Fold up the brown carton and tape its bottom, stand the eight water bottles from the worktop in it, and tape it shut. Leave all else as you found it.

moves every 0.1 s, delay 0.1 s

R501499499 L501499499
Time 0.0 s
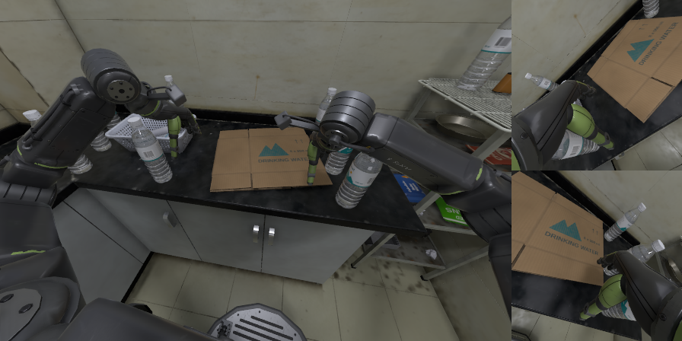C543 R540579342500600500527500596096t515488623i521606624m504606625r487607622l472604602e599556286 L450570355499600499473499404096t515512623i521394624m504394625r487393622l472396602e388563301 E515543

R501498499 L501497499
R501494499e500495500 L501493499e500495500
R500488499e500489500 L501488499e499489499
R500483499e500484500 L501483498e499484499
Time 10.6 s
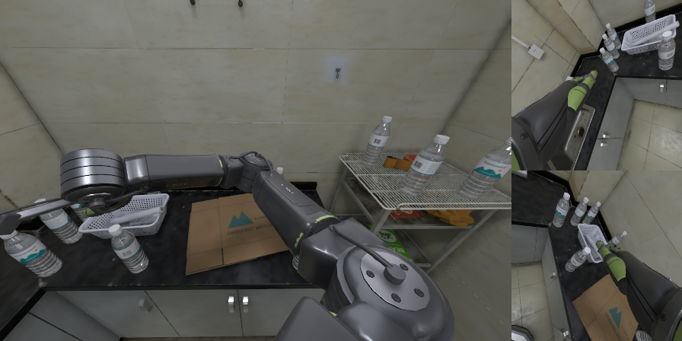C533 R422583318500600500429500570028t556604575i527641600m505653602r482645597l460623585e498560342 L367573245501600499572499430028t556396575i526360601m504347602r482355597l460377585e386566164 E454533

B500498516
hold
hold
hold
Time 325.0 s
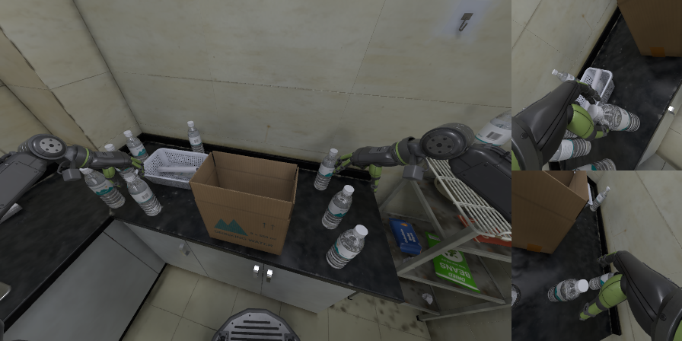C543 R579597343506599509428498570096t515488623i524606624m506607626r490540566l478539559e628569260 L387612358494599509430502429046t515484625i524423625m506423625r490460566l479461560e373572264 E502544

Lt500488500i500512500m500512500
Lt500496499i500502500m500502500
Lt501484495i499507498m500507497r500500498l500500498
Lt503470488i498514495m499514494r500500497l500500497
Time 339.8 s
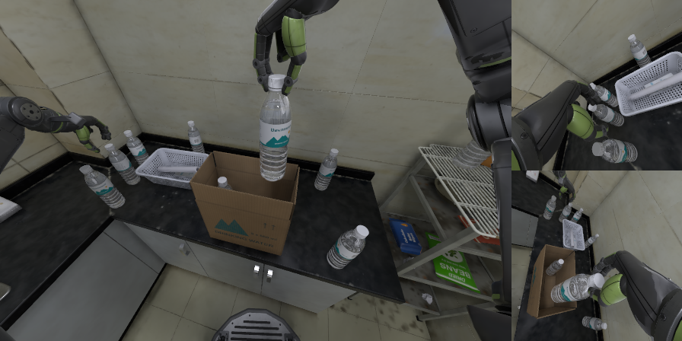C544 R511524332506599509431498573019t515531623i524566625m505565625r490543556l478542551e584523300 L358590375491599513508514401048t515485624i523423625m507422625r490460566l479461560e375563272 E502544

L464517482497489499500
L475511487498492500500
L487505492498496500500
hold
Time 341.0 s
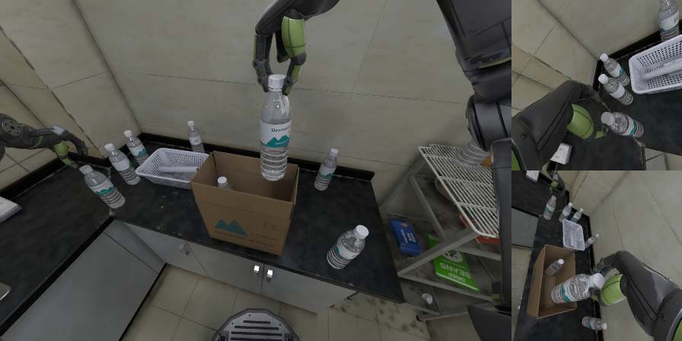C544 R512524332506599509431498573019t515531623i524565625m505565625r490543556l478542551e585523300 L343598368491599507523508403048t515485624i523423625m507422625r490460566l479461560e374563270 E502544

L502498498
hold
R501499498 L501499499t500502500i500497500m500498500
R501505499 L501502499
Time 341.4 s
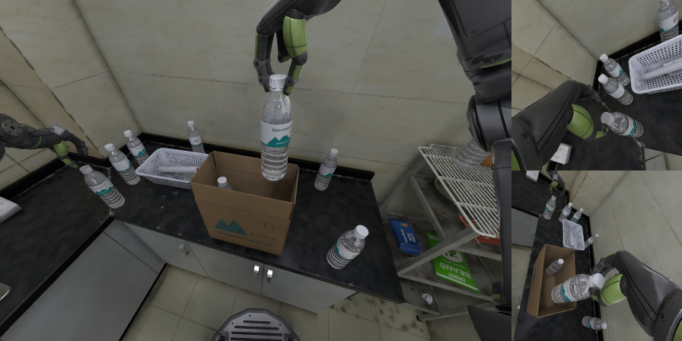C544 R512524332506599509431498573019t515531623i524565625m505565625r490543556l478542551e585523300 L343597368491599507523508403048t515485624i523423625m507422625r490460566l479461560e374563270 E502544

R502514500500499500500 L500506499501499500500
R503527501 L499513499
R503537503 L498518500
R506542504 L499519500
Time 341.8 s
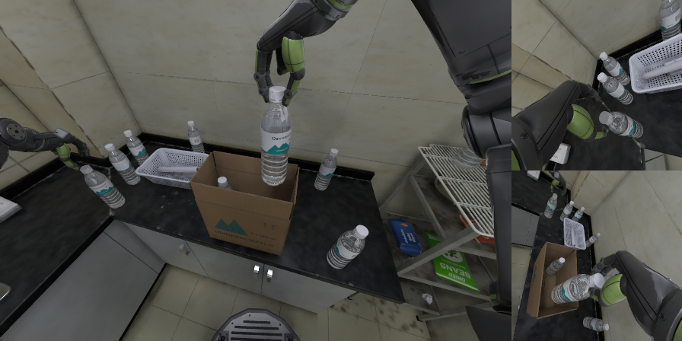C544 R512534333506599509431498572019t514531623i524565625m505565625r490543556l478542551e589531302 L342602369491599507524509403052t515486624i523420625m507420625r490460566l479461560e374565270 E502544

R508543503 L500518500e502504502
R511542502 L500516499e501502502
R513541501t502526490i497485495e519525494 L501512498
R512541500500500499500 L501507498
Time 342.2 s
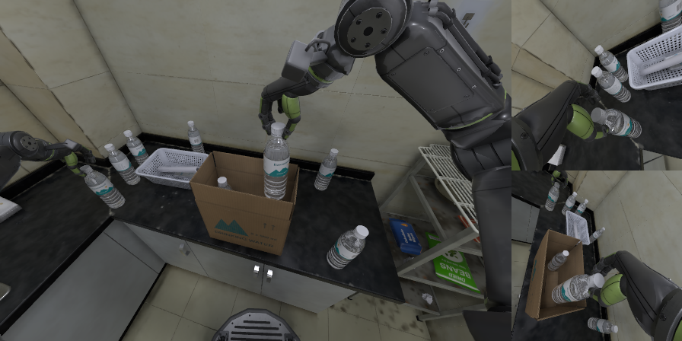C544 R515553334506599509431498572019t514531623i524565625m505565625r490543556l478542551e597543300 L341610369491599507524509403052t515486624i523420625m507420625r490460566l479461560e374566270 E502544

R508540498501500499500 L501503498
R503542497501500498500
R499541496502500497500
R497541496502500497500
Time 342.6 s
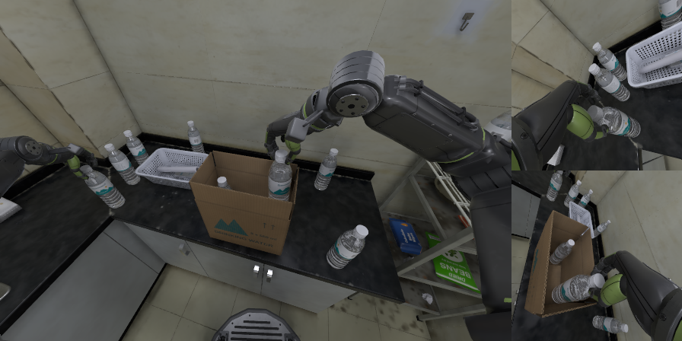C544 R518573334509599510431499572019t514531623i524565625m505565625r490543556l478542551e600553298 L341612369491599507524509403052t515486624i523420625m507420625r490460566l479461560e374567270 E502544

R497541496502500497500
R498540496
R499539496
R500538498
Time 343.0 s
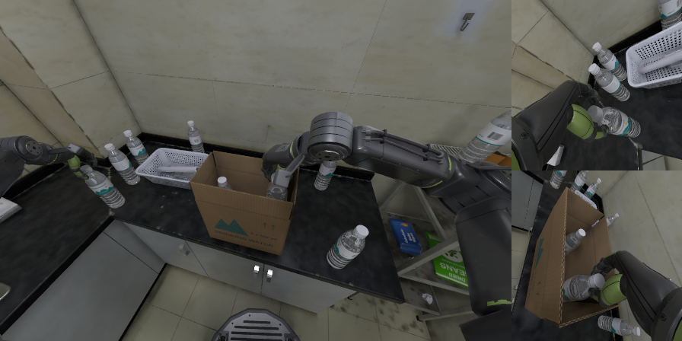C544 R516592333512599512431500572019t514531623i524565625m505565625r490543556l478542551e601563297 L341612369491599507524509403052t515486624i523420625m507420625r490460566l479461560e374567270 E502544

R502535499e502517495
R503530501e503514495
R504522502e504512495
R506514503e503507496
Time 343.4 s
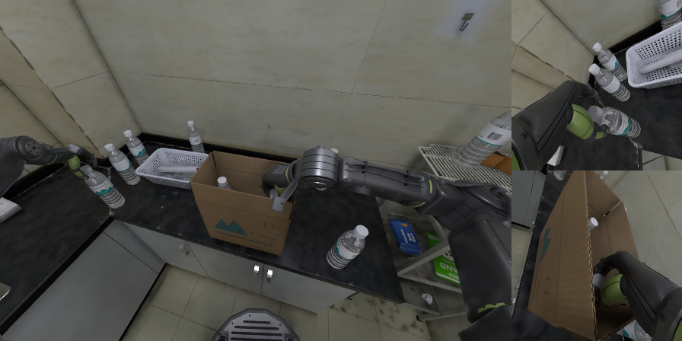C544 R517607334512599512431500572019t513531623i524565625m505565625r490543556l478542551e602570295 L341612369491599507524509403052t515486624i523420625m507420625r490460566l479461560e374567270 E502544

R507506504
R506503503t504526490m501486493
R504504501
R503504500
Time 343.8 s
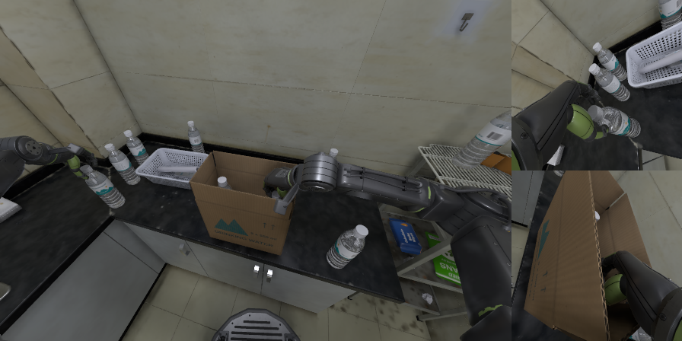C543 R519609336512598513431499572019t513531623i524564624m506565625r490543556l478542551e604571294 L341612369491599507524509403052t515486624i523420625m507420625r490460566l479461560e374567270 E502544

Rt506527490
hold
hold
R501498499500500500500
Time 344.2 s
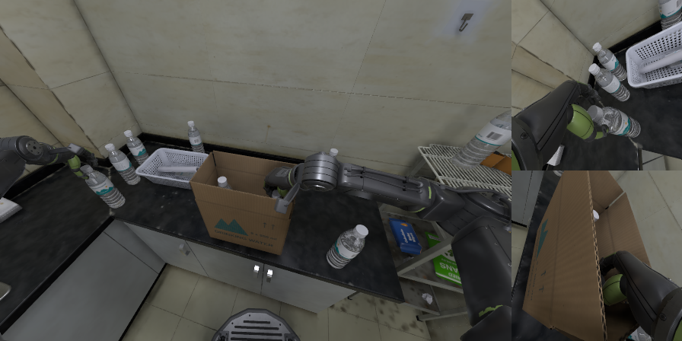C543 R519609337512598513431499572019t513531623i524564624m506565625r490543556l478542551e604571294 L341612369491599507524509403052t515486624i523420625m507420625r490460566l479461560e375567271 E502544

hold
hold
hold
hold
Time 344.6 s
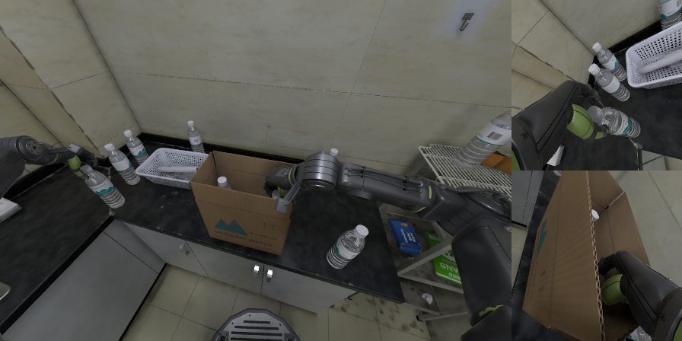C544 R519609337512599513431499572019t513530624i524564624m506565625r490543556l478542551e604570294 L341612369491599507524509403052t515486624i523420625m507420625r490460566l479461560e374567270 E502544

R501497499
hold
Rt506527490i497485495
hold
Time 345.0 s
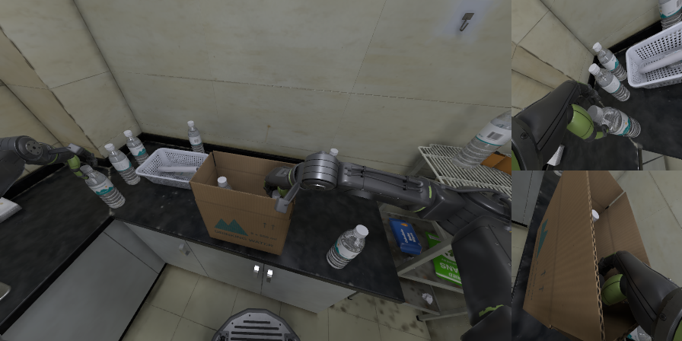C544 R519609337512599512431499572019t514530624i524565624m506565625r490543556l478542551e604570294 L341612369491599507524509403052t515486624i523420625m507420625r490460566l479461560e374567270 E502544

hold
R501499498t504522492i497488496m500488494 Lt500495500i500505500m500505500
Rt501509498i499495499m500496498 Lt500488500i500512500m500512500
Rt499499500i500501500m500501500 Lt500488500m500512500
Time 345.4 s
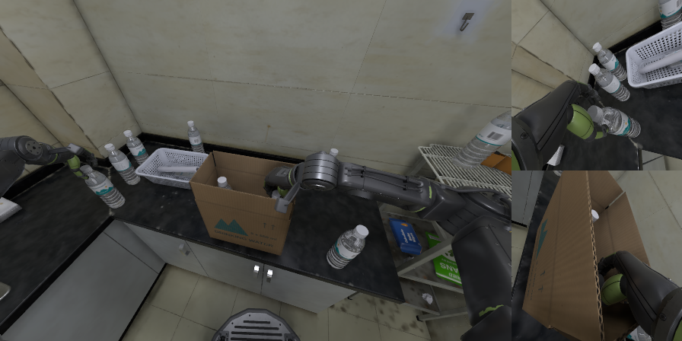C544 R519609336512598513431499572020t515530624i524565625m507565625r490543556l478542551e604570294 L341612369491599507524509403046t515484624i523423625m507423625r490460566l479461560e374567270 E502544

Rt499497500i500503500m500503500 Lt500490500i500511500m500512500
Rt500496500i500505500m500505500 Lt500492500i500504500m500505500
Rt500487500i500513500m500513500r500499502l500500502 Lt500502500i500504500m500499500
Rt501486500i500509501m500510500r500498506l501498505 Lt500496499m499505498l500500499
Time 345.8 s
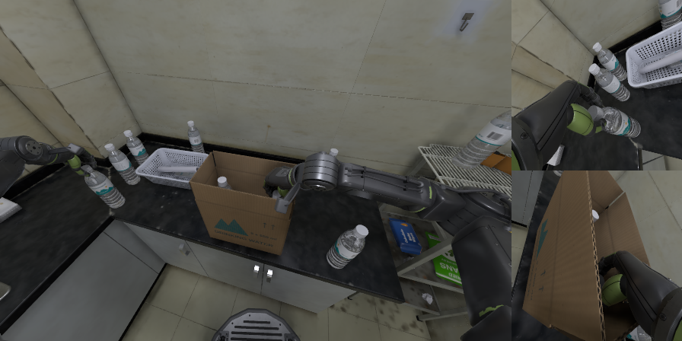C544 R519609337512598513431499572030t514525624i524570625m507570625r490543556l478542551e604570294 L341612369491599507524509403025t515473624i523435625m507433626r490460566l479461560e374567270 E502544

Rt501488499r500498504l501497504 Lt502479493i499510497m499514495r500500497l501499498
Rt501496500r500497504l501498504 Lt504463484i498517494m499521491l501500497
Rt500502500r500498504l500500503 Lt505460480i498517493m499523489r500500497l501500497
Rl500500503 Lt504461481i497516493m498525488r500500497
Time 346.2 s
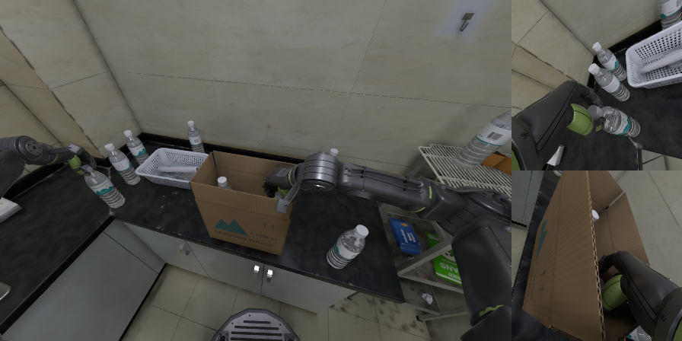C544 R519609336512598513431499572050t515512624i524577626m507578625r490540562l479539557e604570294 L341612369491599507524509403017t516469623i524441624m507434626r490460564l479461557e375567270 E502544

Lt504464483i497515494r500500497l501500497
R501498498500500499500r500501501 Lt503471488i498510496m495520491r500500497
R501491498r500501501l500500501 L501495499500500500500t502486494i500498501m494514494r500500497l500500498
R500482498r500501501 L501491499t500514505i501490504m499490504r500500503l500500502
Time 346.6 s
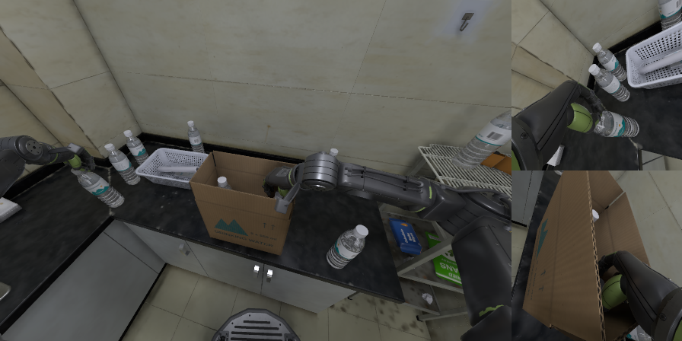C543 R519609336513598513431500572047t515515624i524577626m507578625r490540565l479539559e603570294 L341612369491599507524509403000t515455619i523447621m507447621r490460560l480461554e374566270 E502544

R499473498r500500501 L503484499500501500500i501491504
R499479498 L503486499m500492504
R500491499 Lr500500502l500500502
R501498499 Lr500500502
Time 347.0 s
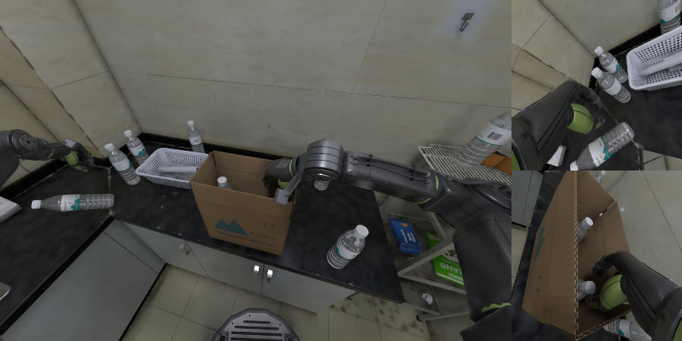C543 R518601336513598513431500572047t515515624i524577626m507578625r490540566l478539560e603566296 L342607369491599507523509403016t515468624i523438626m507437625r491460563l479461557e374565270 E502544

R501499499 Ll500500502
Lr499500502l500500502
hold
Lr500500501
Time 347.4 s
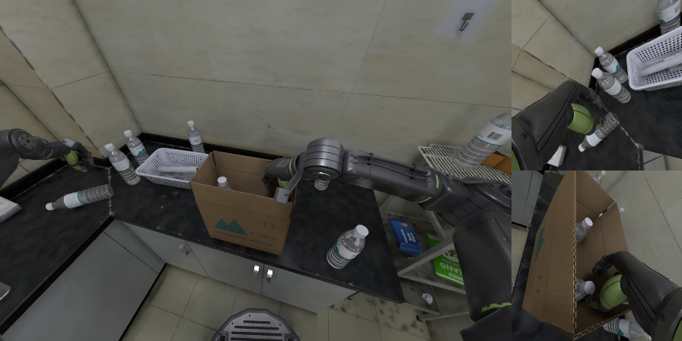C544 R518600336513598513431500572047t515515624i524577626m507578625r490540566l478539560e603566296 L342607369491599507523509403017t515469624i523438626m507437626r490460566l479461559e374565270 E502544

hold
hold
hold
hold
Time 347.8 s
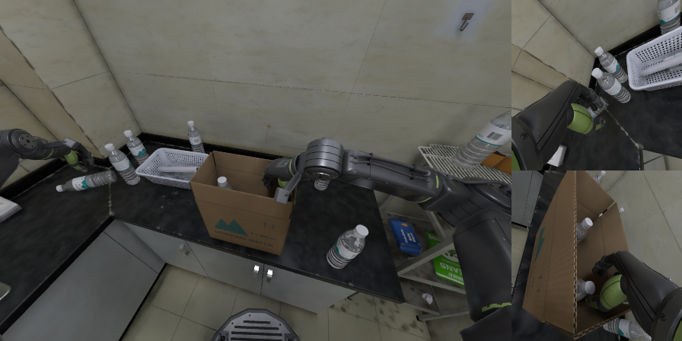C544 R518600336513598513431500572047t515515624i524577626m507578625r490540566l478539560e603566296 L342607369491599507523509403017t515469624i523438626m507437626r490460566l479461560e374565270 E502544

hold
hold
hold
hold
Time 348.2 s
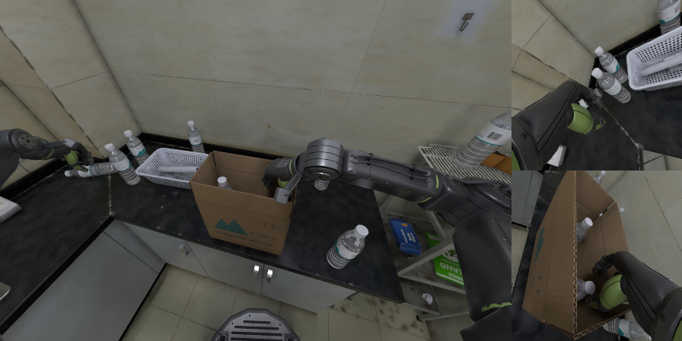C544 R518600336513598513431500572047t515515624i524577626m507578625r490540566l478539560e603566296 L342608369491599507523509403017t515469624i523438626m507437626r490460566l479461560e374565270 E502544

hold
hold
hold
hold
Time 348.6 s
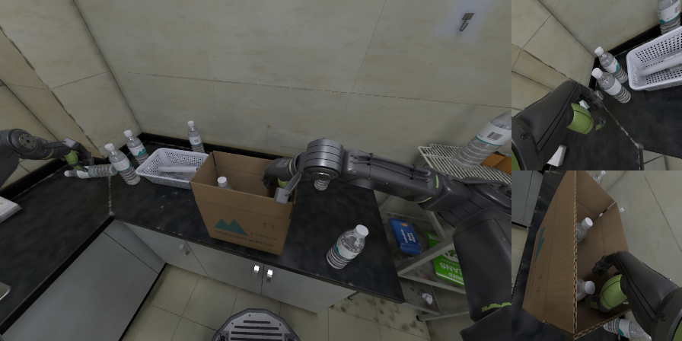C544 R518600336513598513431500572047t515515624i524577626m507578625r490540566l478539560e603566296 L342607369491599507523509403017t515469624i523438626m507437626r490460566l479461560e374565270 E502544

hold
hold
hold
hold
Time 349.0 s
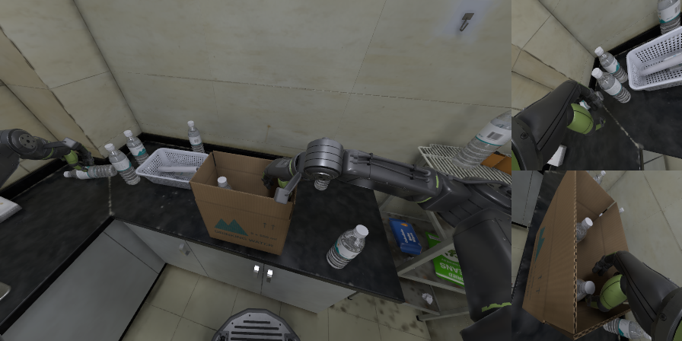C544 R518600336513598513431500572047t515515624i524577626m507578625r490540566l478539560e603566296 L342607369491599507523509403017t515469624i523438626m507437626r490460566l479461560e374565270 E502544

hold
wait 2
R501496499
R501492499
R499487498
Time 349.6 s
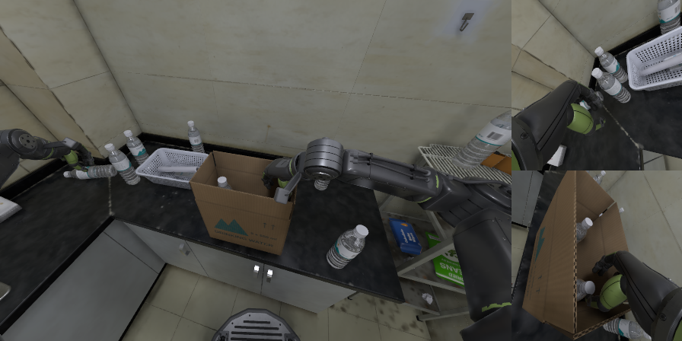C544 R518600336513598513431500572047t515515624i524577626m507578625r490540566l478539560e603565296 L342607369491599507523509403017t515469624i523438626m507437626r490460566l479461560e374565270 E502544

R498481497
R497473497
R496465497
R498460502501501500500
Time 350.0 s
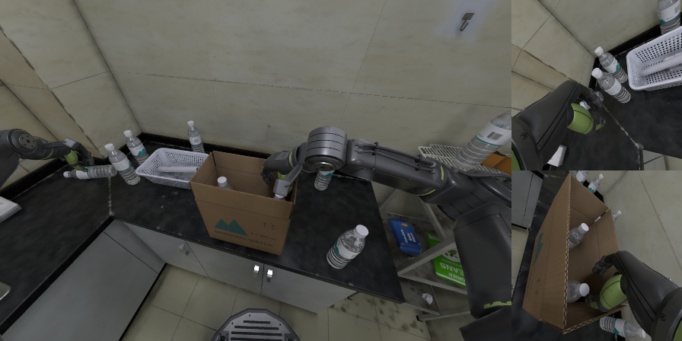C544 R517590335513598513431500572047t515515624i524577626m507578625r490540566l478539560e600560298 L342607369491599507523509403017t515469624i523438626m507437626r490460566l479461560e374565270 E502544

R501458509502501501500
R505462521503503503500
R509468533505504505500
R515474541506505506500e502492499 Le501501503
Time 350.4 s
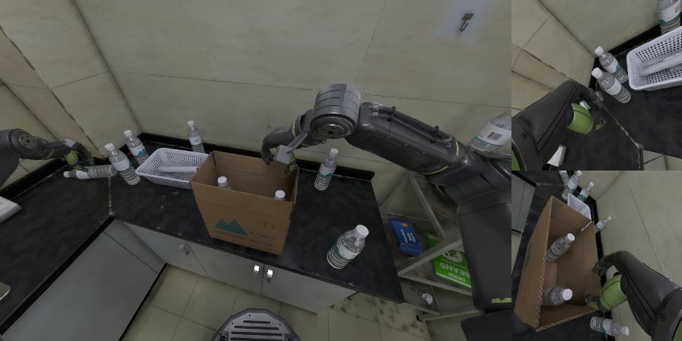C543 R518574342510598516433495574047t515515624i524577626m507578625r490540566l478539560e599553300 L342608369491599507523509403017t515469624i523438626m507437626r490460566l479461560e375565271 E502544

R520479545506507505500
R525483545506508505500
R529487545505508504500
R534492543504508503500
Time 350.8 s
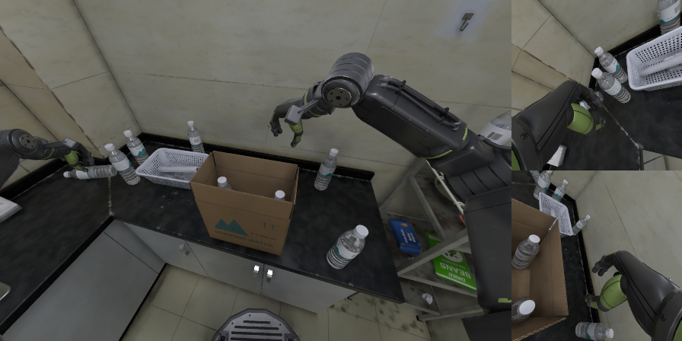C544 R526565362505597523442484580047t515515624i524577626m507578625r490540566l478539560e600552299 L342608369491599507523509403017t515469624i523438626m507437626r490460566l479461560e374565270 E502544

R538497540503508503500
R542503537502509503500
R543508533501509502500
R544513529500509501500
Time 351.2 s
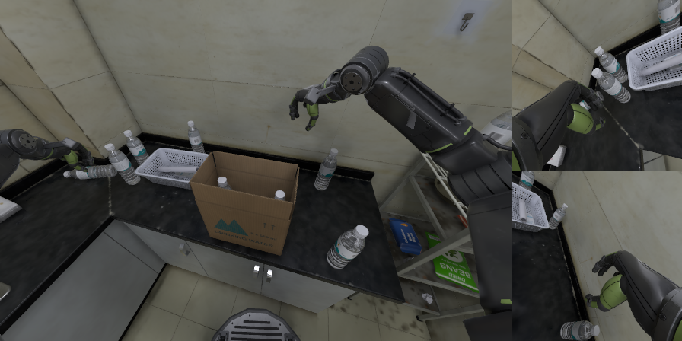C544 R543565379504597525453480586047t515515624i524577626m507578625r490540566l478539560e602554297 L342608369491599507523509403017t515469624i523438626m507437626r490460566l479461560e374565270 E502544

R545518526499509500500e504504497
R546523522497508500500
R545527518496507500500
R544532514495507500500
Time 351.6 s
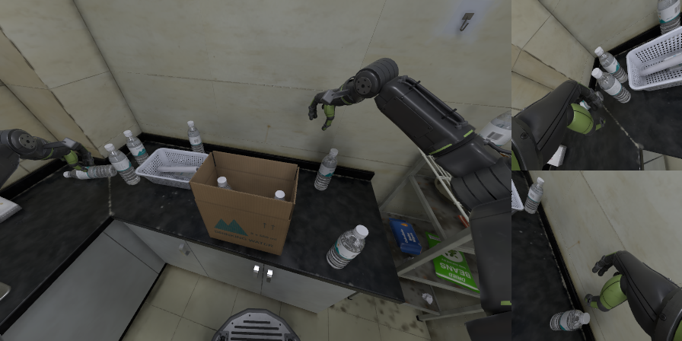C544 R562574390506598521464483592047t515515624i524577626m507578625r490540566l478539560e604557296 L342608369491599507523509403017t515469624i523438626m507437626r490460566l479461560e374565270 E502544

R542535510495507499500
R539536506494506499500
R535535503494505500500
R525526501496504500500
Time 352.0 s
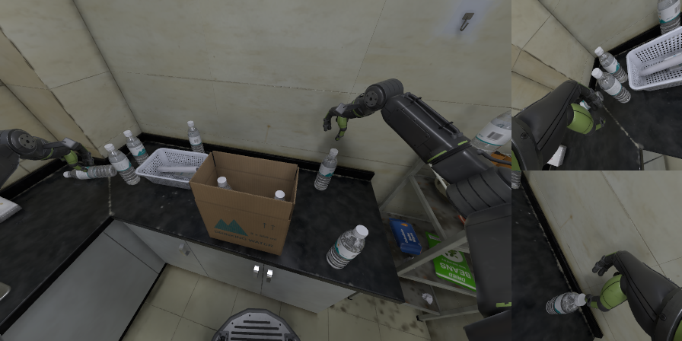C544 R579590394508599511473491596047t515515624i524577626m507578625r490540566l478539560e604561295 L342607369491599507523509403017t515469624i523438626m507437626r490460566l479461560e374565270 E502544

R517517500498503499500
R509508499499501499500
hold
hold
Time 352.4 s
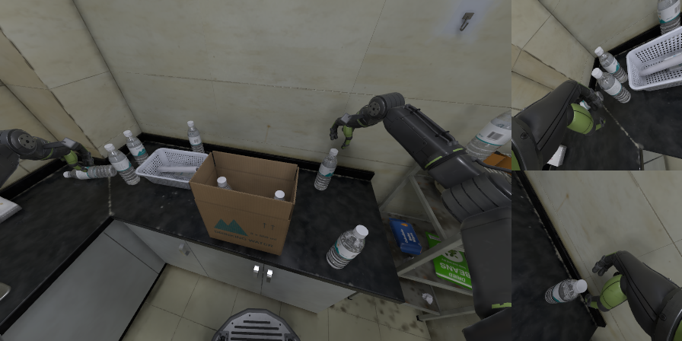C544 R586597394509599508475495597047t515515624i524577626m507578625r490540566l478539560e604563295 L342608369491599507523509403017t515469624i523438626m507437626r490460566l479461560e374565270 E502544

hold
hold
R500502498t500498500i500503499m500502500
R500507497
R500513496i500502500
